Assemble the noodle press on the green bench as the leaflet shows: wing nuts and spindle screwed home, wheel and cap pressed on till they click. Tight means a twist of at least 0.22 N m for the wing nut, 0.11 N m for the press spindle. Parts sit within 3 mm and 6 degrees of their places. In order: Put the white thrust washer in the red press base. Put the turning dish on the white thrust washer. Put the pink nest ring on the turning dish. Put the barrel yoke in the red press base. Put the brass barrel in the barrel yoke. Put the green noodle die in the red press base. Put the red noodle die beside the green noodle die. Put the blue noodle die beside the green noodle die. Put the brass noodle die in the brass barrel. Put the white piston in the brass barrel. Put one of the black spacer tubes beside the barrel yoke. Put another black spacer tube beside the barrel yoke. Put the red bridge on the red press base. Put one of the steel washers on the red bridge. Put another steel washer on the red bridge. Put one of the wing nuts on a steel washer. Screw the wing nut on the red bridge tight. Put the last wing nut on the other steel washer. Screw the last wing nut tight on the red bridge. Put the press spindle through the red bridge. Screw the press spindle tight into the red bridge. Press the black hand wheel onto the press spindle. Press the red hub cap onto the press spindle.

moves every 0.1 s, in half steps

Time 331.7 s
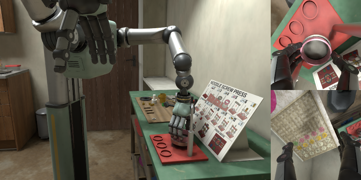C512 R474504352499600501534500594126t500425645i523574647m500574647r477574647e412423395 L551594463500600500568500573084t500552645i523455647m500450646r477455647e548485528

L500512503
hold
hold
hold
L500502503t500495500i500501500m500504500r500503500
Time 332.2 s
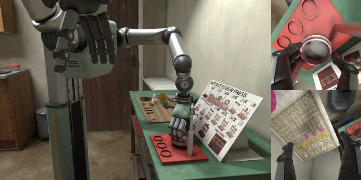C512 R474504352499600501534500594126t500425645i523574647m500574647r477574647e412423395 L551595463500600500568500573084t500552645i523455647m500450646r477455647e548487528

L500506503t500501500i500500501m500500501r500500501
Li500499500m500499500r500499500
Li500499500
Lt500501500i500499500m500499500r500499500
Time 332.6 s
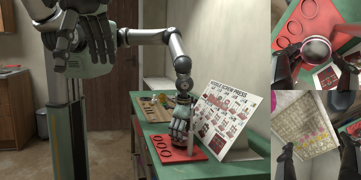C512 R474504352499600501534500594126t500425645i523574647m500574647r477574647e412423395 L552596463500600500568500573087t500553645i523454647m500449647r477454647e548487528

Lt500501500i500498500m500499500r500498500
Lt500505500i500495500m500495500r500494500
Lt500507500i500489500m500492500r500490500
Li500490500r500490500
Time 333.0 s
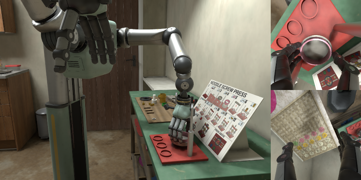C512 R474504352499600501534500594126t500425645i523574647m500574647r477574647e412423395 L552596463500600500568500573095t500557645i523449647m500444647r477448647e548487528

Lt500503500m500497500
hold
Lm500501500
hold
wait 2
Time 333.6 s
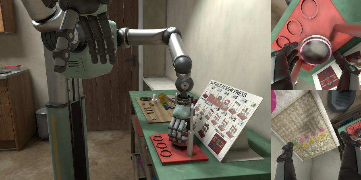C512 R474504352499600501534500594126t500425645i523574647m500574647r477574647e412423395 L552596463500600500568500573100t500559645i523443647m500442647r477442647e548487528

L497474502t500496500i500502500m500503500r500502500
L499446506t500493500i500505500m500506500r500505500
L506418515t500490500i500508500m500509500r500509500
L517402530500498500500t500493500i500503500m500504500r500504500e506436535
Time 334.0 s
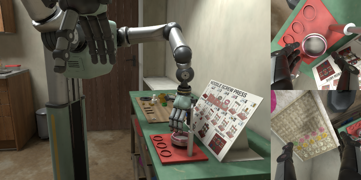C512 R474504352499600501534500594126t500425645i523574647m500574647r477574647e412423395 L552586464501600499568500573089t500554645i523447647m500447647r477447647e549481531

L531402552501490502500t500499500m500501500r500499500e509436556
L541414572500484503500t500505500i500500499m500501500r500500499e511450572
L548434587501480502500t500502500i500504500m500505500r500504500e510462580
L552450599501474502500t500497500i500504500e508472587
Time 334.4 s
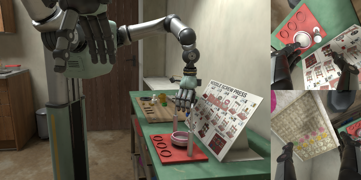C512 R474504352499600501534500594126t500425645i523574647m500574647r477574647e412423395 L562566481500600500558500582085t500554645i523450647m500451647r477450647e551469547

L551466604500468500500t500494500i500505500m500504500r500505500e505484594
L549476608500464500500e497478590
L547484612500458500500e491476584
L544488615500454500500t500499500m500502500e489490586
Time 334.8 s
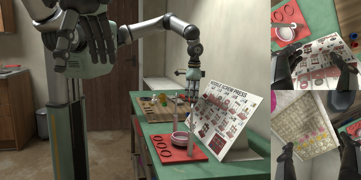C512 R474504352499600501534500594126t500425645i523574647m500574647r477574647e412423395 L572561502500600499536501593078t500549645i523454647m500453647r477453647e551464568

L536496618501450502500t500497500i500502500m500504500r500502500e489506588
L532502619501448502500t500500499i500501500m500501500r500501500e485512586
L526508621502446499500t500499500r500501500
L522510619502446499500i500499500m500498500r500499500
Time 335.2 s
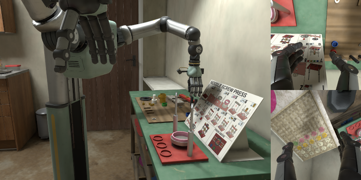C512 R474504352499600501534500594126t500425645i523574647m500574647r477574647e412423395 L581562531500600499491501600075t500548645i523455647m500455647r477454647e547466589

L519514621500444500500
L513518623500440500500e466520578
L509520621503440500500
L506520618502442499500
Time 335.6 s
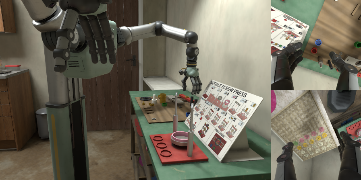C512 R474504352499600501534500594126t500425645i523574647m500574647r477574647e412423395 L584566554500600500454500589076t500548645i523454647m500454647r477454647e539471608

L503526620500442500500
L502526619500444500500
L501528617502446499500
L501530617502448499500
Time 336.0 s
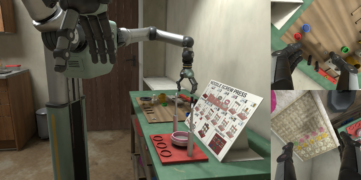C512 R474504352499600501534500594126t500425645i523574647m500574647r477574647e412423395 L585573584500600499417500556076t500548645i523454647m500454647r477454647e529478623

L498530617501452502500
L498528617501454502500
L496530618502456499500
L497532615502462499500
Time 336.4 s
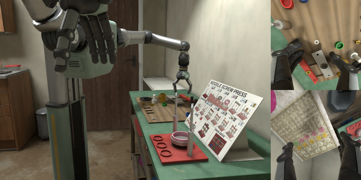C512 R474504352499600501534500594126t500425645i523574647m500574647r477574647e412423395 L585580610500600499403500525076t500548645i523454647m500454647r477454647e520484631

L495532616502468499500
L494532615502472499500
L494534615502476499500
L496534611502482499500
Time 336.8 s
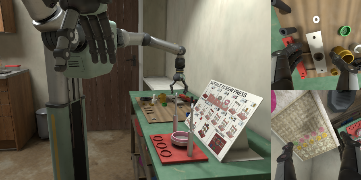C512 R474504352499600501534500594126t500425645i523574647m500574647r477574647e412423395 L584588635500600499400500505076t500548645i523454647m500454647r477454647e516488634

L495534604502490499500
L494530592502496499500
L494526575
L495522556
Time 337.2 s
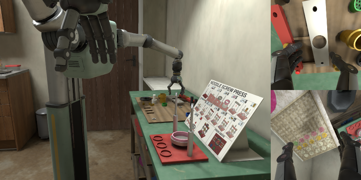C512 R474504353499600501534500594126t500425645i523574647m500574647r477574647e412423395 L583594653499600499400499501076t500548645i523454647m500454647r477454647e519491632

L496516535
L497512520
L499506508
hold
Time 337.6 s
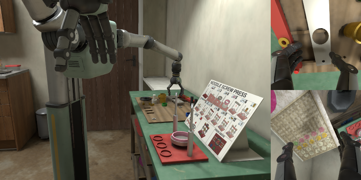C512 R474504352499600501534500594126t500425645i523574647m500574647r477574647e412423395 L583598658500600500400500502076t500548645i523454647m500454647r477454647e522493630

hold
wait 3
L496496495
hold
L498498497
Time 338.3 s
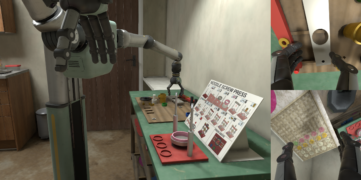C512 R474504352499600501534500594126t500425645i523574647m500574647r477574647e412423395 L583597658500600500400500501076t500548645i523454647m500454647r477454647e521493630

hold
hold
L492500496500492500500
L487504492500484500500
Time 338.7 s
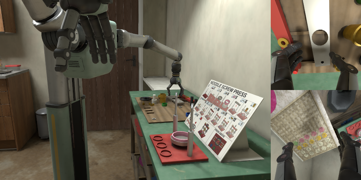C512 R474504352499600501534500594126t500425645i523574647m500574647r477574647e412423395 L582598657500600500400500497076t500548645i523454647m500454647r477454647e521493630

L486506491500478500500
L483508490499476498500
L483512490499480498500
L487516492500484500500t500498500i500502500m500502500r500502500
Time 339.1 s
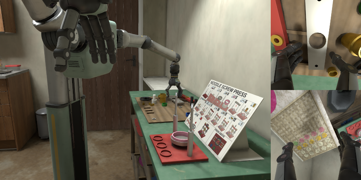C512 R474504353499600501534500594126t500425645i523574647m500574647r477574647e412423395 L579601655500600499402500481076t500548645i523454647m500454647r477454647e517493633

L494518495500490500500t500495500i500505500m500505500r500505500
L498516497t500492500i500509500m500509500r500509500
L497508500t500489500i500511500m500511500r500511500
L497500500502500499500t500489500i500511500m500511500r500511500
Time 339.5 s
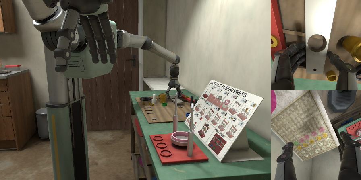C512 R474504352499600501534500594126t500425645i523574647m500574647r477574647e412423395 L579604655500600499402500479059t500540645i523464647m500464647r477463647e518494633

L497498500t500497500i500502500m500502500r500502500
Lt500489498i500505499m500505499r500505499
Lt500478494i500511498m500511498r500510498
Lt500470491i500516497m500516497r500515497
hold
Lt500470491i500518497m500518497r500518497
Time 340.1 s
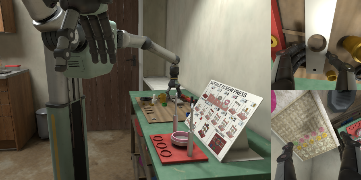C512 R474504352499600501534500594126t500425645i523574647m500574647r477574647e412423395 L579604655500600500402500479053t500536644i523465646m500465646r477465646e517494633

hold
Lr500517497
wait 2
L498476494
L497454482
L500440450500502500500
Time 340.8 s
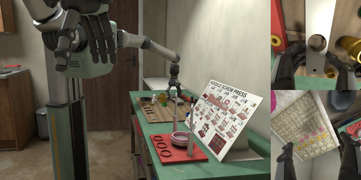C512 R475504353499600500534500594126t500425645i523574647m500574647r477574647e412423395 L579600654500600500402500479053t500536644i523466647m500466647r477466646e515493635

L499434418498508501500
L500436397498518501500
L500444390498528501500
L499448386498538501500
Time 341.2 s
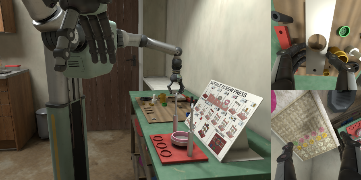C512 R474504352499600500534500594126t500425645i523574647m500574647r477574647e412423395 L579587633500600500400500491053t500536644i523466647m500466647r477466646e510490637

L498452384498548501500
L499454383498558501500
L498456384497566500500
L497458387497570500500
